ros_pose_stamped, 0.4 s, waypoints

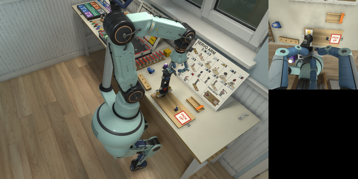R 248 4 1013, 2 3 -100, -36 -93 -4, 28, tips 0 -22 133, 19 11 132, -19 11 132. Base. Camera -325 -592 1734, 30 59 -75, 90 -44 2
pose: {position: {x: 0.2481, y: 0.0038, z: 1.0134}, orientation: {x: -0.983, y: 0.182, z: -0.008, w: 0.019}}
gripper: {position: 0.0280}
thumb: {thumb_x: 0.0000, thumb_y: -0.0222, thumb_z: 0.1327}
index: {index_x: 0.0191, index_y: 0.0109, index_z: 0.1323}
middle: {middle_x: -0.0189, middle_y: 0.0109, middle_z: 0.1321}
base: {forward: 0.0000, left: 0.0000, turn_left: 0.000}

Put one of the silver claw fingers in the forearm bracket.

pose: {position: {x: 0.2930, y: 0.0379, z: 1.0423}, orientation: {x: -0.959, y: 0.206, z: 0.013, w: 0.196}}
gripper: {position: 0.0299}
thumb: {thumb_x: 0.0000, thumb_y: -0.0233, thumb_z: 0.1325}
index: {index_x: 0.0204, index_y: 0.0115, index_z: 0.1323}
middle: {middle_x: -0.0192, middle_y: 0.0110, middle_z: 0.1321}
base: {forward: -0.0002, left: -0.0001, turn_left: 0.000}
